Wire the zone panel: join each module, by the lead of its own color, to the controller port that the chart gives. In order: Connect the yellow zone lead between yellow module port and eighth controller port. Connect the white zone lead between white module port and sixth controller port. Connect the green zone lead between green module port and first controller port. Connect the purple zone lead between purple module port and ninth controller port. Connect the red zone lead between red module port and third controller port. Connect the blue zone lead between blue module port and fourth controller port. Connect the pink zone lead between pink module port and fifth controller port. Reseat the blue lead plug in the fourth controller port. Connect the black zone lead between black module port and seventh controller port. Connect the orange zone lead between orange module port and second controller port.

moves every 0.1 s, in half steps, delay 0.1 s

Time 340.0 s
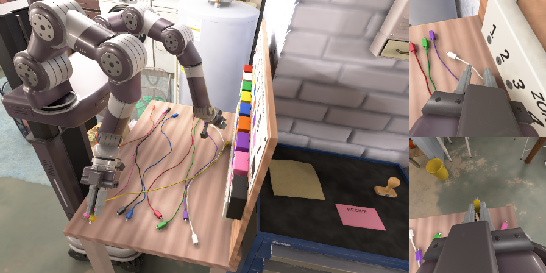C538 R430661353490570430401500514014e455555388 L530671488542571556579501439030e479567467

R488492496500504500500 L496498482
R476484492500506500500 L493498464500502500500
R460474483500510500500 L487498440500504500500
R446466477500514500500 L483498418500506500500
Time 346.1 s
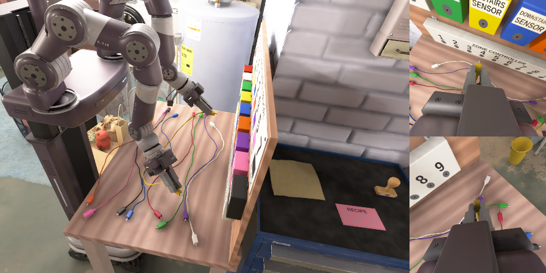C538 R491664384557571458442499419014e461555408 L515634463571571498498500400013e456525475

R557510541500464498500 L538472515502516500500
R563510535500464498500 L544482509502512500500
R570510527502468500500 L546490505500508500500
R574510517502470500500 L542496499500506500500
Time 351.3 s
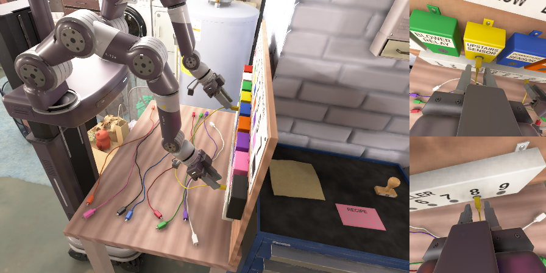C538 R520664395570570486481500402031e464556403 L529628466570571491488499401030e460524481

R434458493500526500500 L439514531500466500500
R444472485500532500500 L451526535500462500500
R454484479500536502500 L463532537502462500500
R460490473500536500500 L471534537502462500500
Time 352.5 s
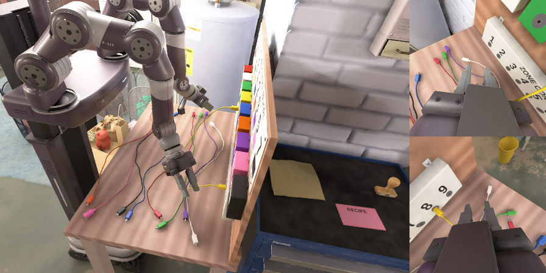C538 R500661375541571442418500443031e464553408 L513650492553571547567500426030e468541471

R487514458500536500500 L489538546500462500500
R487514458500536500500 L489540544500464500500
R491514456500534500500 L495540544500464500500
R499514454500534500500 L501540544500462500500
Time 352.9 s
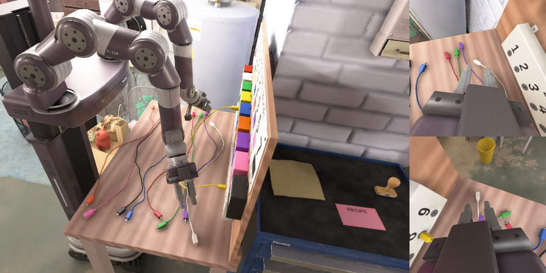C538 R498665365524571434406500466031e467558404 L511659502537571560585500448030e475551473

R517516450500534500500 L523544540500464500500
R533518451500532500500 L543548535500466500500
R537514461500524500500 L546540525500476500500
R530508473500514498500 L538526517500486500500
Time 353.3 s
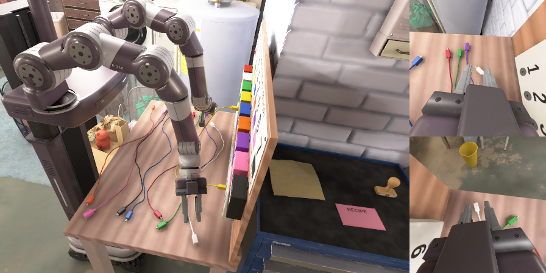C538 R505669355508571430401500489031e471566398 L519670509520571568596501471030e482564477

R516502486500506498500 L520510508498494500500
hold
L498496500
hold
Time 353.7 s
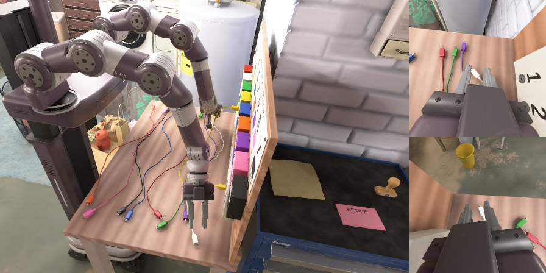C538 R507670353506571430400501492031e471567397 L521671510518571568596501473030e484566478

hold
R498504500498498500500 L502516502502498500507
R496510502498494500500 L502534506502494498500
R496518502500488500500 L500546510500490498500
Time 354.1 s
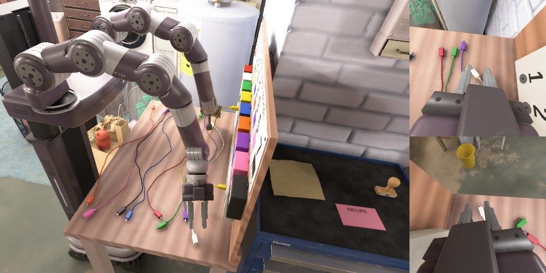C538 R507671353508571430401501490031e471569398 L522675511517570569597501475037e484571478

R494522502500486500500 L500548510500488498500
R492526502500484498500 L500534506500488500500
R494528502500482498500 L498520502500486500500
R494532502500484500500 L498512500500486498500
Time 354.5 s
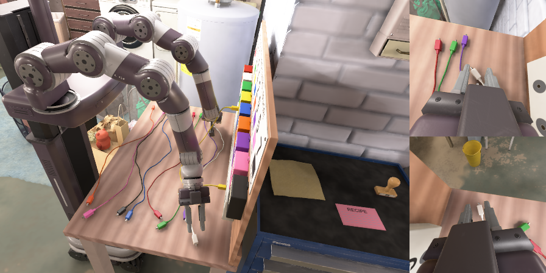C538 R506677353516571431402501478031e470572397 L522683512510570570599501485037e485581479

R494534504500488500500 L498510500500486500500
R498530502 L498510500498486500500
R498526502500498500500 L498512500498488500500
R498520502500498500500 L496514502500488500500
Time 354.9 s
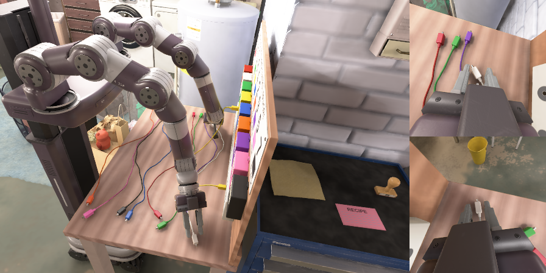C538 R506684354520571432404501473031e470579396 L522686512503571571600500496037e485586480

R498516500 L498512502500490500500
R498508500 L498506500500494498500
hold
L498498500500500500500
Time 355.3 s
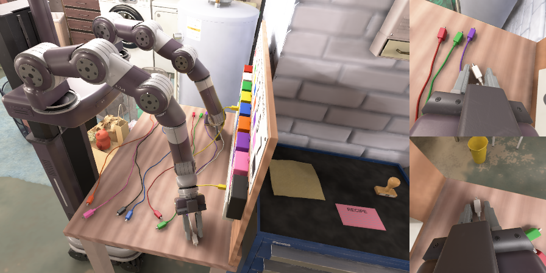C538 R506686354520571432404501472031e470581396 L522688512499570571600500501037e485589480

R498498500500500500470 L498498500500500500463
hold
hold
hold
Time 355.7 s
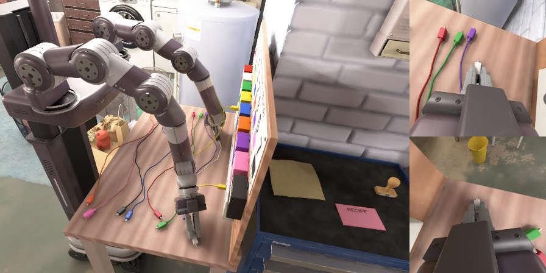C538 R506686354520571432404501472014e470581396 L522688512499570571600500501013e485589480

hold
hold
R492482506500498500500 L496492500500508500500
R486460512500494500500 L494482498500516500500
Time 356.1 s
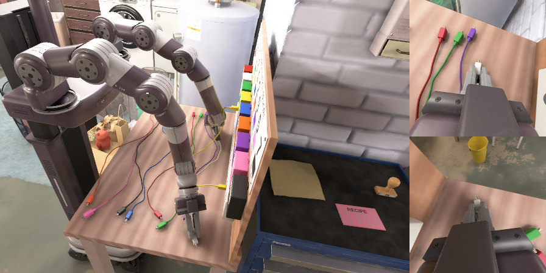C538 R505685354521571432404501471014e470580396 L522687512501570571600500499013e485588480

R476436522500490500500 L492470496500524500500
R463420531500488502500 L490462494500530500500
R453418537500484502500 L490458492500534500500
R447422541500480500500 L490456492500536500500
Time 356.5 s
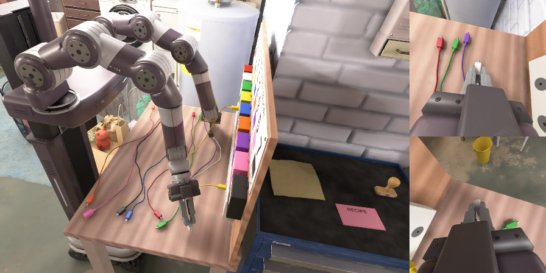C538 R498670360527571435408500462014e467562400 L520680510517570569597500477013e484575478

R445424545498480500500 L492454496500536500500
R443426549498478500500 L496452498500536500500
R449434559500476500500 L500450502500536500500
R457444569500472500500 L500448504500536500500
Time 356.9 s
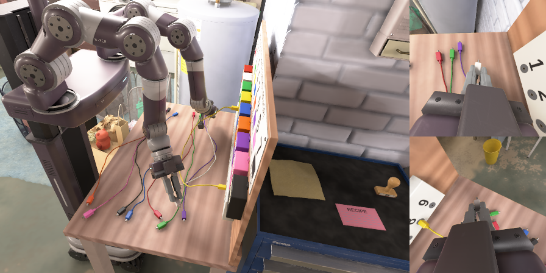C538 R486654371538571441416501446014e459545406 L520670509535571561587500451013e481562479

R473468584500468502500 L502448506500536500500
R490492594500464502500 L502448504500536500500
R502504598500462500500 L502448504502538500500
R506510598500462500500 L502450504502538500500
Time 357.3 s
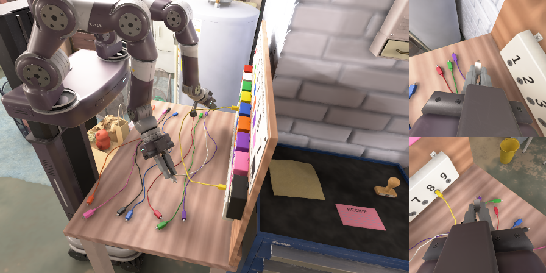C538 R483651391552571452432500427014e454542419 L520659510551571549570500428013e477550485

R506514600502462500500 L502448504500536500500
R506514602502462500500 L502446504500536500500
R506514600502462500500 L502446504500536500500
R512516598502462500500 L502448502500538498500
